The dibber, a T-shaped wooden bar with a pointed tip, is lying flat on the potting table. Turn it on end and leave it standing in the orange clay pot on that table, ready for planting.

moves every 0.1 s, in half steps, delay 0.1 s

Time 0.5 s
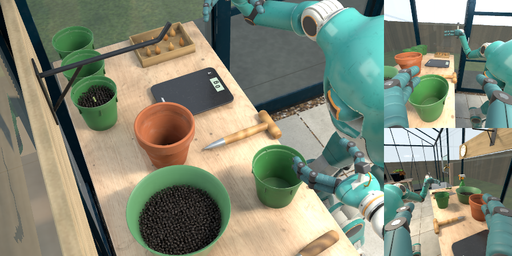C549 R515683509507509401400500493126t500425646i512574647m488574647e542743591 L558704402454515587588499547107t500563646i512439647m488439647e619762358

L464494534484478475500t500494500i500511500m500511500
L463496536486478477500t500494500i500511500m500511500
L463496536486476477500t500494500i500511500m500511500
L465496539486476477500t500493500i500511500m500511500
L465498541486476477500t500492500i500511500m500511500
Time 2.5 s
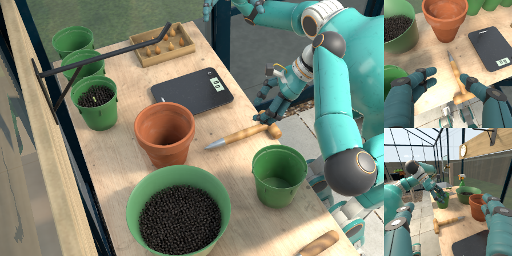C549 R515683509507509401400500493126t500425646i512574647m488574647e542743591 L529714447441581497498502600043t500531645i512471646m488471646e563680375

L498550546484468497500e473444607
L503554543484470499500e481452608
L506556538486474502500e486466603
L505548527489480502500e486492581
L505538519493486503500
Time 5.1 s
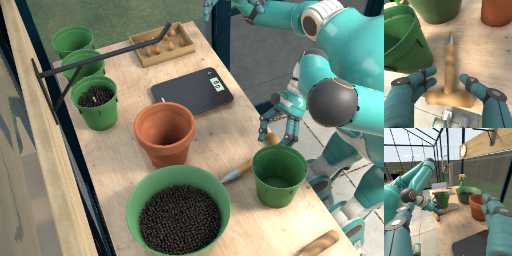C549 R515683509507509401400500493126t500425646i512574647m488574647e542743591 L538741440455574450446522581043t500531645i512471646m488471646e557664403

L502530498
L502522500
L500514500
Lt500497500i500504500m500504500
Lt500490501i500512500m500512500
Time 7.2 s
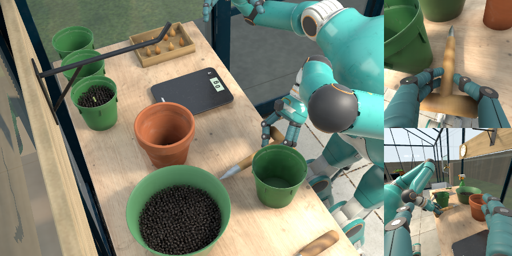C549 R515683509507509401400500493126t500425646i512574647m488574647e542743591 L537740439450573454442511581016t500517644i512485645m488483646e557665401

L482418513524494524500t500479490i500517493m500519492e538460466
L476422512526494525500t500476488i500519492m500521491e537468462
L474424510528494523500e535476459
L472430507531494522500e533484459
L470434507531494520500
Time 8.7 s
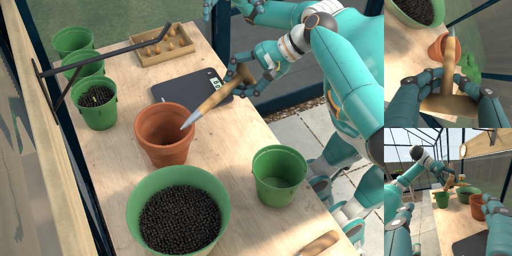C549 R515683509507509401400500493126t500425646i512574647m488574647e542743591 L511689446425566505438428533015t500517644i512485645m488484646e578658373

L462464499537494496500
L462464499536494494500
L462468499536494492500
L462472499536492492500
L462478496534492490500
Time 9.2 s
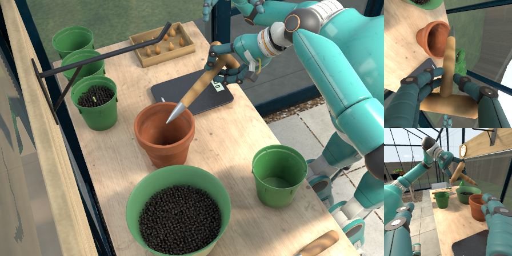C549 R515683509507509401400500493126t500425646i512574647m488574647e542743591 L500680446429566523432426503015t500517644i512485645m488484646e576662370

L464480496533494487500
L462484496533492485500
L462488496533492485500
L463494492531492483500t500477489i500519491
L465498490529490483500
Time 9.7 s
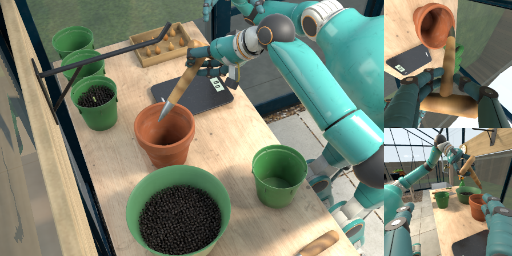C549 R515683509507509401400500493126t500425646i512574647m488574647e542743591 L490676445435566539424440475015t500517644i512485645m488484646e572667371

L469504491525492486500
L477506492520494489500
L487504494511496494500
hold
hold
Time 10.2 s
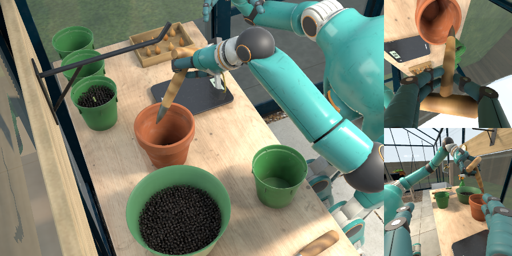C549 R515683509507509401400500493126t500425646i512574647m488574647e542743591 L484676443440565547420454461015t500517644i512485645m488484646e569672371

L493510495505496495500
L484522485512492488500
L475534479517488483500
L470538476522486479500
L468544472524486478500
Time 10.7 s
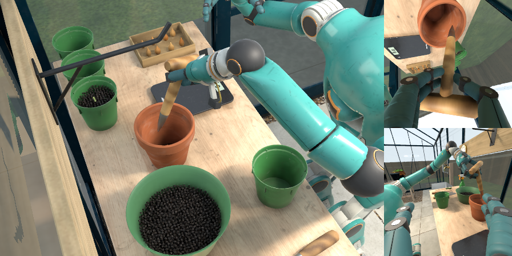C549 R515683509507509401400500493126t500425646i512574647m488574647e542743591 L481681441442566549419464453015t500517644i512485645m488484646e568675371

L469544470524486478500
L469546470522486477500
L468550472522484475500
L468556472522484475500
L469558470522486477500
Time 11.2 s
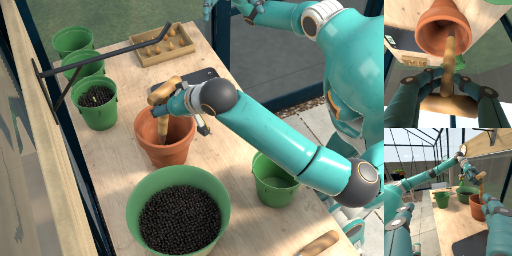C549 R515683509507509401400500493126t500425646i512574647m488574647e542743591 L472694433450566556422494437015t500517644i512485645m488484646e564684371

L472556473520488481500
L477552478515490484500
L485540483508492489500
L492530490503496492500
L495520493
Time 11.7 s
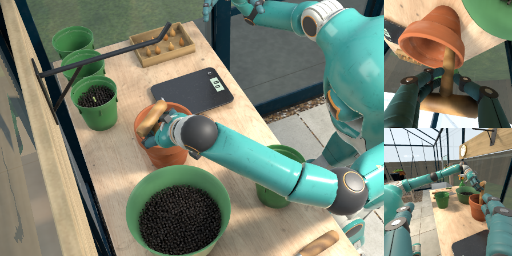C549 R515683509507509401400500493126t500425646i512574647m488574647e542743591 L465709427455565561431518430015t500517644i512485645m488484646e561692372

L497514495
L496506497500500500500
hold
hold
hold
L502502500
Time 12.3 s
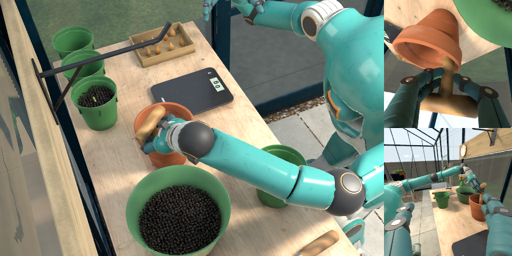C549 R515683509507509401400500493126t500425646i512574647m488574647e542743591 L465712426456565562431519430015t500517644i512485645m488484646e561694373

L500506500
hold
L500506500
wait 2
L498506498502500498500
L499506496
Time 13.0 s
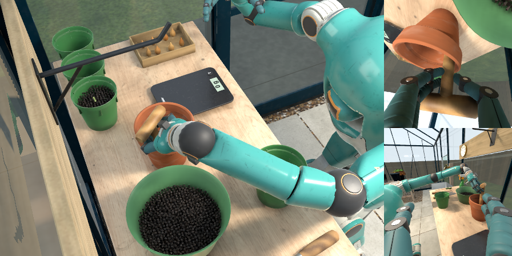C549 R515683509507509401400500493126t500425646i512574647m488574647e542743591 L465712426455565562431519430015t500517644i512485645m488484646e561694372

L499504496502500498500
L498504498t500483493i500515494m500516494
Lt500494498i500505498m500506498
L500504500t500501500i500499500m500499500
Lt500502500i500498500m500498500
Lt500503500i500497500m500497500
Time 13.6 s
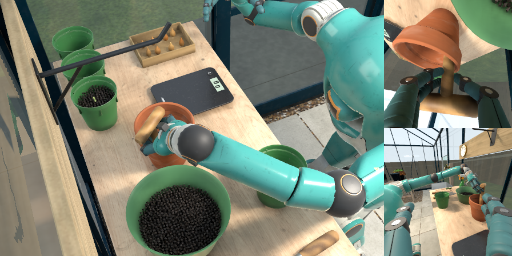C549 R515683509507509401400500493126t500425646i512574647m488574647e542743591 L465712425456564563431521430018t500518645i512484645m488483646e561695372

Lt500504500i500496500m500496500
Lt500508500i500490500m500491500
Lt500507501i500491501
Lt500505501
hold
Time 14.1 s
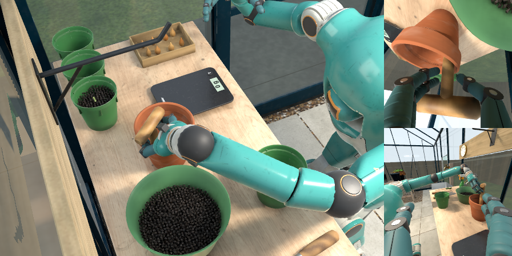C549 R515683509507509401400500493126t500425646i512574647m488574647e542743591 L465713425456564563431521430034t500526645i512475646m488474646e561695372

L500498498t500502500
L508494491t500501500
L516486480t500504500i500496500m500497500
L526476468
L534464457t500504500i500495500m500496500
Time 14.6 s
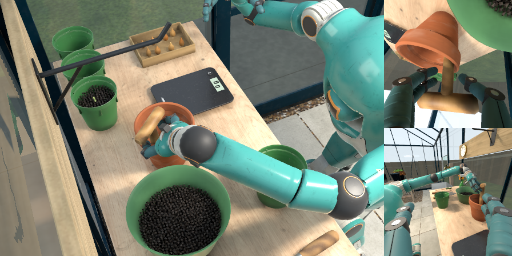C549 R515683509507509401400500493126t500425646i512574647m488574647e542743591 L466711423456564563431521430040t500529645i512472646m488472646e562695370

L540446444t500511500i500489500m500489500
L543432440t500518500i500482500m500481500
L538434446t500520500i500480500m500480500
L528444458
L514468476
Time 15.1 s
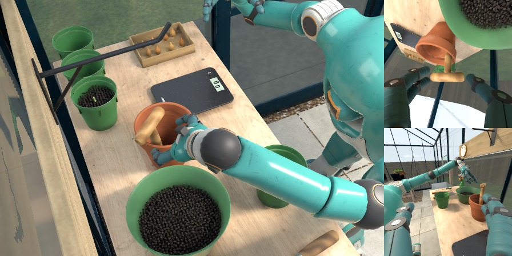C549 R515683509507509401400500493126t500425646i512574647m488574647e542743591 L477696409456564563431521430076t500547646i512454647m488454647e570688362

L505490493
hold
hold
hold
hold
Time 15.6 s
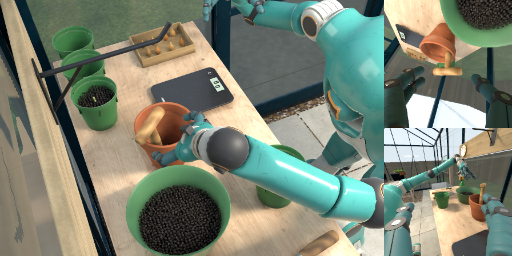C549 R515683509507509401400500493126t500425646i512574647m488574647e542743591 L479692406456564563431521430090t500554646i512447646m488447646e572686362

hold
hold
hold
hold
hold
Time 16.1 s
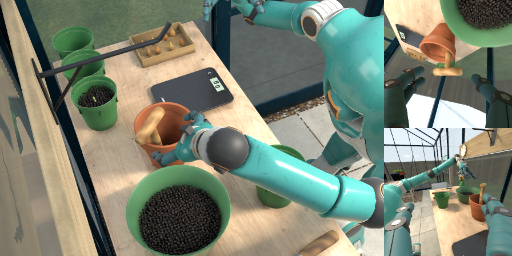C549 R515683509507509401400500493126t500425646i512574647m488574647e542743591 L479692406456564563431521430090t500554646i512447646m488447646e572686362

done
